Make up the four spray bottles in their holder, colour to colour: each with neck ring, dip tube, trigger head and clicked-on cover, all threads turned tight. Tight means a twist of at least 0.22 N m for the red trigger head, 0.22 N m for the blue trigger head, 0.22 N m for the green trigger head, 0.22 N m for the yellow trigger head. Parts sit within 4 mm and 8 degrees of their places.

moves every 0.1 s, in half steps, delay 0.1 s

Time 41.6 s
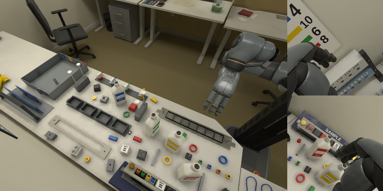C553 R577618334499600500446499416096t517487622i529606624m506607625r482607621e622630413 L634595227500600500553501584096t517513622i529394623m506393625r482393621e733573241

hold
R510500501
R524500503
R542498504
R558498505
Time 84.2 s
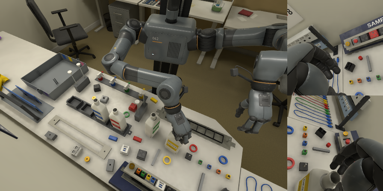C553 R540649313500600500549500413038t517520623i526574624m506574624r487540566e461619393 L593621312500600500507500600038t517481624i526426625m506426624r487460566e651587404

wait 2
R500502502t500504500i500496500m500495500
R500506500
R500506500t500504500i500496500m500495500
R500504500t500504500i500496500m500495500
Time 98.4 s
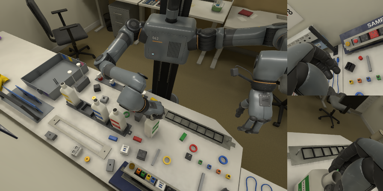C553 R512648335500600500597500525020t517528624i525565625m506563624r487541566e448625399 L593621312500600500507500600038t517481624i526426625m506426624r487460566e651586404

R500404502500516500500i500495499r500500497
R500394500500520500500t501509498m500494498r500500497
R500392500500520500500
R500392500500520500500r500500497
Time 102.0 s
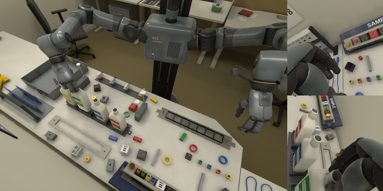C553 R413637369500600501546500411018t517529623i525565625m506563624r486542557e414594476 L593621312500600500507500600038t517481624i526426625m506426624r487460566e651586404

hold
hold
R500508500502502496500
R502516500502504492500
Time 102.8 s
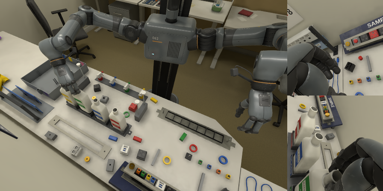C553 R413642369504600500543499410018t517529623i525565625m506563624r486542557e414596477 L593621312500600500507500600038t517481624i526426625m506426624r487460566e651586404

R500532500
R500532500
R500518500
hold
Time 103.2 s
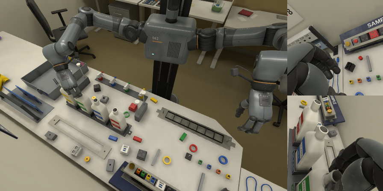C553 R413648369503600500543499410018t517529623i525565625m506563624r486542557e413598477 L593621312500600500507500600038t517481624i526426625m506426624r487460566e651586404

hold
hold
R500502500t502507498m500497499 Lt500503500i500497500m500497500
Rt501502500i500499500m500499500 Lt500508500i501492500m500492500
Rt500499500i500501500m500501500
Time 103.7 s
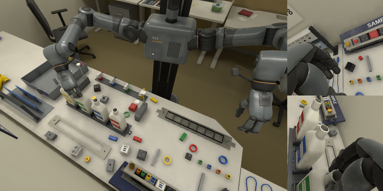C553 R413649369503600500543499410018t517529623i525564625m506562624r486542557e413598477 L593621312500600500507500600039t517481624i526426625m506425624r487460566e651586404

Ri500502500
Rt500499500i500502500m500502500
Rt500498500i500503500m500503500
Rt500494500i501505500m500508500r500499501
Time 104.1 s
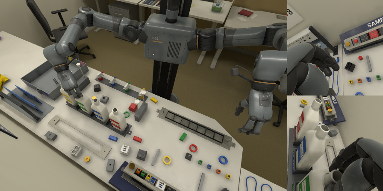C553 R413649369503600500543499410022t517527624i525566625m506564625r486542557e413598477 L593621312500600500507500600053t517488624i527418625m506418624r487460566e651586404

Rt500492500i501507500m500509500r500499505
Rt500494500r500499505
Rr500499506
Rr500499505
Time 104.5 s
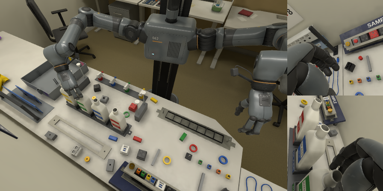C553 R413649369503600500543499410036t517520624i526573625m506573625r487541561e413598477 L593621312500600500507500600054t517488624i527418625m506418624r487460566e651586404

hold
Rr500500502
Rr500500501
R500496500 L498502500500498500500
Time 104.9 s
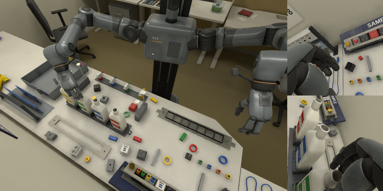C553 R413649369503600500543499410038t517519624i526574625m506574625r487540566e413598477 L593621312500600500507500600054t517488624i527418625m506418624r487460566e651586404

R500478500 L492518500500494500500
R496456500 L486538499500490500500
R482432495500500502500 L478562497500482498500
R465414490 L468580498500476498500
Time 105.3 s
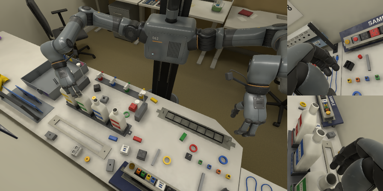C553 R412643369503600500543499410038t517519624i526574625m506574625r487540566e414597476 L591627312500600500501500600054t517488624i527418625m506418624r487460566e651587403

R453410487500500504500 L462592498500474500500
R451418485 L460594498500474500500
R461434486500500502500 L462594498500472500500
R473454492500500502500 L464592498500472500500
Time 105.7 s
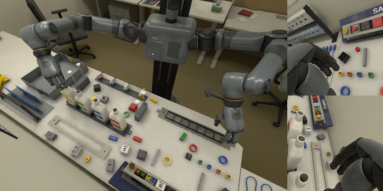C553 R402624366501600500543499410038t517519624i526574625m506574625r487540566e411603469 L582647312500600500482500598054t517488624i527418625m506418624r487460566e648590395

R486478497 L464594498500472500500
L462592498498474500500e459528444
R498500500 L462590500498474500500e455530447
L464582500500476500500
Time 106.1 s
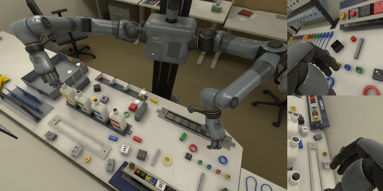C553 R400619365500600500543500410038t517519624i526574625m506574625r487540566e411604464 L574667312500600500462500593054t517488624i527418625m506418624r487460566e640596383

L474566499500480500500
L482544499500486500500
L492522500
L498506502
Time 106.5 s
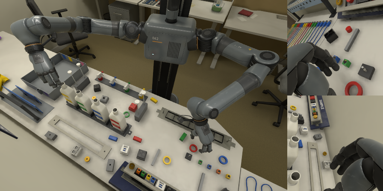C553 R400620365500600500543500410038t517519624i526574625m506574625r487540566e411604464 L569680312500600501450499587054t517488624i527418625m506418624r487460566e632603374

hold
hold
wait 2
L500516498
L500534496
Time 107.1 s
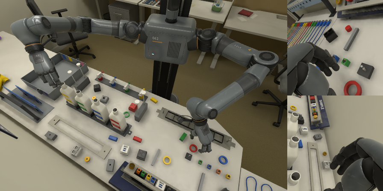C553 R400619365500600500543500410038t517519624i526574625m506574625r487540566e411604464 L569680312500600500450500587054t517488624i527418625m506418624r487460566e631603374

L500548496
L498552496
L500546498
L500536500
